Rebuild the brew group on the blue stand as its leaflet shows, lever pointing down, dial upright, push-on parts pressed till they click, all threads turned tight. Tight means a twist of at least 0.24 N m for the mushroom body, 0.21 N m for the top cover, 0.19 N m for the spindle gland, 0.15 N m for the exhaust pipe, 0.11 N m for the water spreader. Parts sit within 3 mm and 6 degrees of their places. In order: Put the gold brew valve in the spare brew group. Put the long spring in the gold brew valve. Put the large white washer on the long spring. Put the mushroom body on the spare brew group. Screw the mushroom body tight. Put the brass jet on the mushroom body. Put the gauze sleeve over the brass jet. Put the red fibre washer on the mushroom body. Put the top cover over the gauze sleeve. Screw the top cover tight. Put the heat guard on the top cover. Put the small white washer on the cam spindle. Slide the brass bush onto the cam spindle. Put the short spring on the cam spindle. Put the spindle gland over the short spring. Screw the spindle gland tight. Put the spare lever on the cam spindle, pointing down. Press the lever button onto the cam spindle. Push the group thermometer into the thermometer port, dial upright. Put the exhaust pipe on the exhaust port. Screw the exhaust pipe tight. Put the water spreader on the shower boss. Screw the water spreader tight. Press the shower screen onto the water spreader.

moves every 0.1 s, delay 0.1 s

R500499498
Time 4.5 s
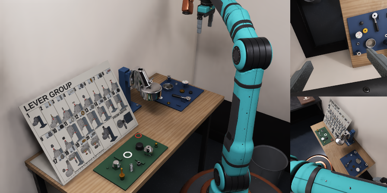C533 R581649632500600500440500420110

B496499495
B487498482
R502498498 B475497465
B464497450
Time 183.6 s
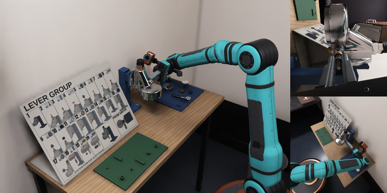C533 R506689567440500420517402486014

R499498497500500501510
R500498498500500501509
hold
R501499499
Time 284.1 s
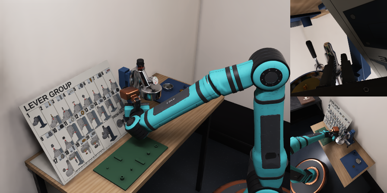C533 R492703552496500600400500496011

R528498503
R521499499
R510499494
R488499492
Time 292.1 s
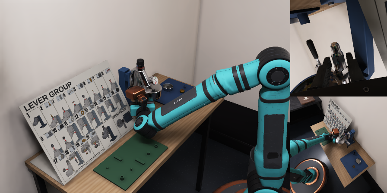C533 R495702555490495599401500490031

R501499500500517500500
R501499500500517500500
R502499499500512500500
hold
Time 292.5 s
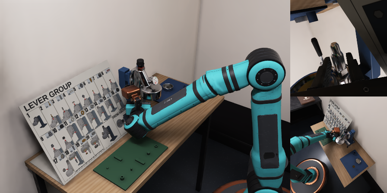C533 R495702555507496600400500507031

hold
hold
hold
R501498500500500500469
hold
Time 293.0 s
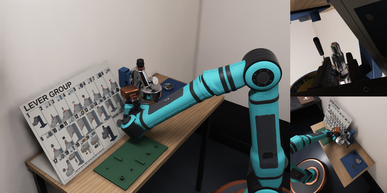C533 R495702555510496599401500510031

hold
hold
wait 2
R501498500501493500500
R501498500501486500500
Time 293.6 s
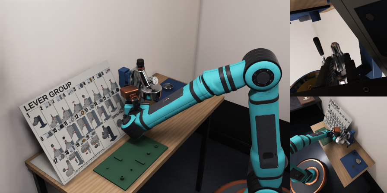C533 R495702555509495599400500509023

R501498500500481500500
R501498499500481500500
R501498499500487500500
hold
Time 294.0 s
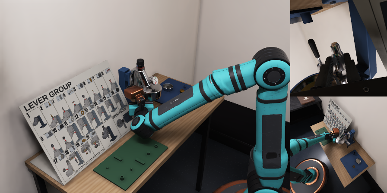C533 R495702555490495599400500490023

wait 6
R502497499
hold
hold
R502497499500499500510
R502497499500499500508
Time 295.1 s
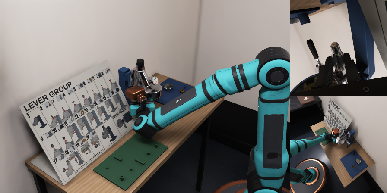C533 R495702555489495599401500489023

hold
hold
hold
hold
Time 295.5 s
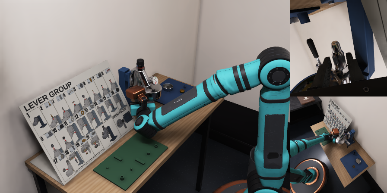C533 R495702555488496599401500488031

R502499495
R503500486
R504500477
R504500470
R507500470499500502509
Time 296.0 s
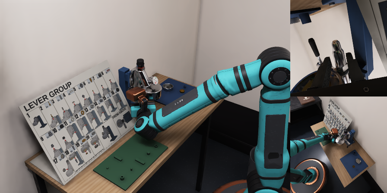C533 R495702551488496599401500488031

R511503473496499503500
R521506479490499507500
R533511484483499512500
R546515490475500517500
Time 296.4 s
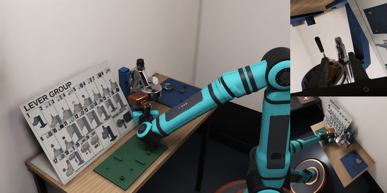C533 R500704541487501599401494487040

R558521494469503520500
R565522502466507518500
R569521511467512512500
R567517523470515503500
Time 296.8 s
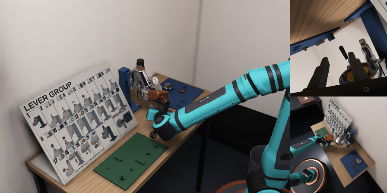C533 R519711541488533594404471498040

R563513534473516495500
R556510543475515491500
R548508550476514491500
R538507555477513495500
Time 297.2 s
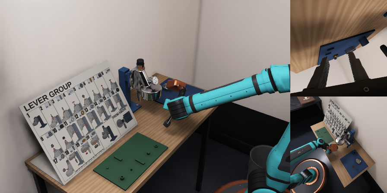C533 R540716552505561579405478524040

R527506559479512502500
R518506563480513508500
R514505565480515511500
R511505566477517512500
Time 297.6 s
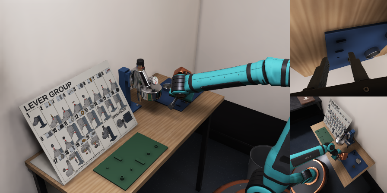C533 R549719572513580559411483542040

R510504565472519511500
R509504560468518511500
R506503552468515512500
R504502541472511512500
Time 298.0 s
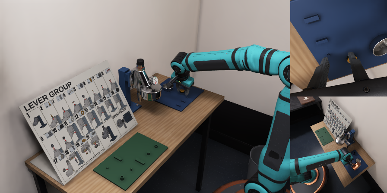C533 R552721592512594531423489562040

R503501530479508510500
R502500520486505507500
hold
hold
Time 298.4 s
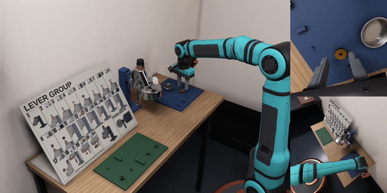C533 R553722604501600501431500573040

hold
hold
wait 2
R500500499
R499501499
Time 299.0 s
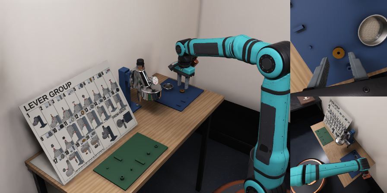C533 R553722605500600500432500573040

hold
hold
hold
R501505499
R501511499
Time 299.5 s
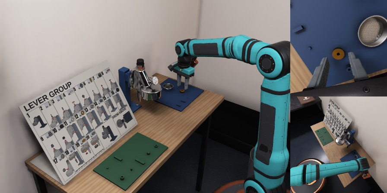C533 R553722605500600500432500573040

R501515499
R500514499
R500512499
R500509499
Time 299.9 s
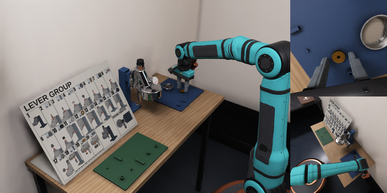C533 R553727605500600500432500573040

R501506499
hold
hold
hold
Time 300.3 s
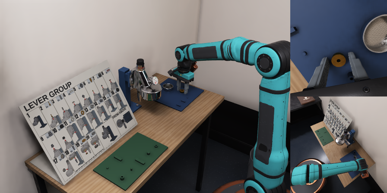C533 R553730605500600500432500573040

R500499499500500500460
hold
hold
hold
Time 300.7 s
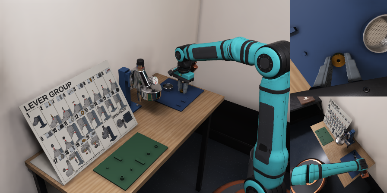C533 R553730605500600500432500573025

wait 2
R498489499499501502500
R494478497497501504500
R482466491492503511500
R468460484485505520500
R452454479479506528500
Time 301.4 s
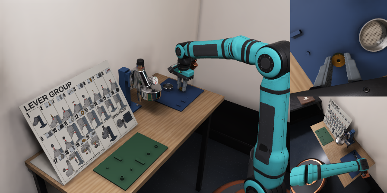C533 R551724604495600497433499574025

R442450475474505534500
R436446473471504537500
R435443471469502539500
R436441472469500538500
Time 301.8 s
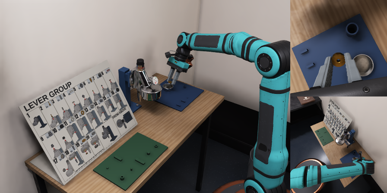C533 R530706594456584469439498579025

R438440473470500537500
R440440474472500535500
R442440474474500533500
R442442474476500529500
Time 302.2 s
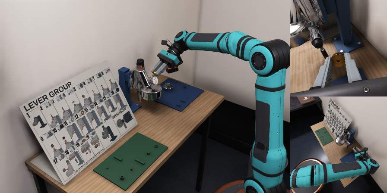C533 R511689586431550448439499579025

R441446473479498525500
R441455471482496520500
R442466469486494516500
R450480471491493511500
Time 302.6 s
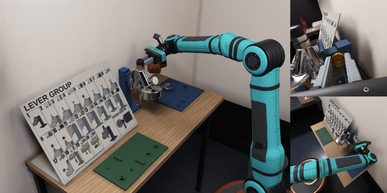C533 R488669576423511437437501578025

R461492475495494507500
R476505484
R489512491
R498514497
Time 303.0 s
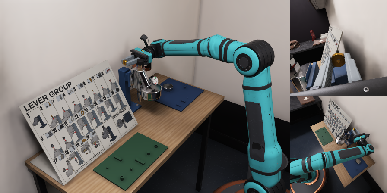C533 R476667569427501432432500573025

R501511499
R501506499
hold
hold
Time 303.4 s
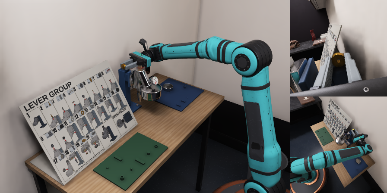C533 R475671568427500432432500573025

R501500499500499500510
hold
hold
R501499500500500500500
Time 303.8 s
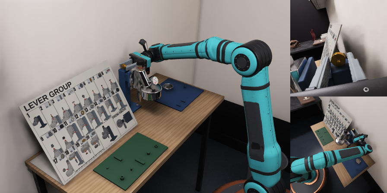C533 R475671568427500432432500573035

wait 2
R501498499501500499500
R501498499506500494500
R500497498512500487500
R500498498520500479500
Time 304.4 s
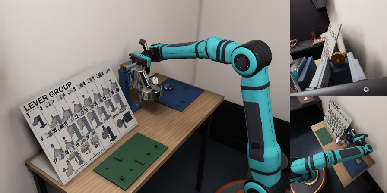C533 R475671568427505432432500573035

R500498498526500473500
R500499498529500469500
R500499499531500467500
R500500499532501467500
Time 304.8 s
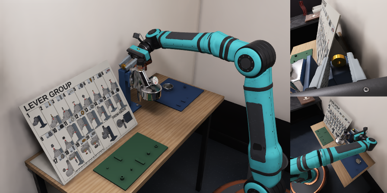C533 R475671567434540437431500573035

R500501500532500467500
R500501499532500467500
R500501500531500467500
R500501500531500467500
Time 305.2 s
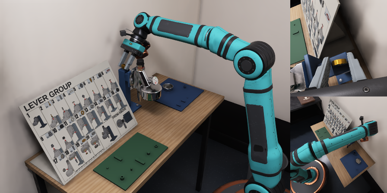C533 R475672567462585464432500573035

R501501500530500469500
R501501500525500474500
R501500499519500480500
R502500499511500488500
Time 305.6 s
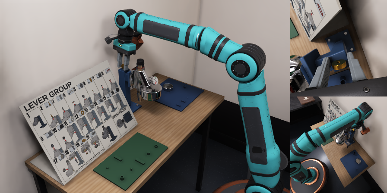C533 R475673568495600495432500573035

R502500499505500494465
hold
hold
hold
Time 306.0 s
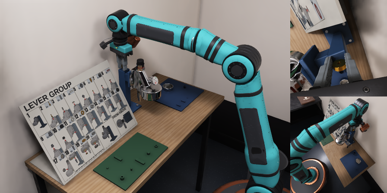C533 R475673568502600502432500573025

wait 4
R502499500
hold
hold
R502493499501499499500
R501488496503499498500
R499486487509496495500
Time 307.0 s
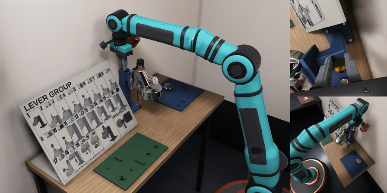C533 R475672568503600503432500573025

R497488477516493491500
R495492465525490486500
R495495458532488482500
R500504454536487479500
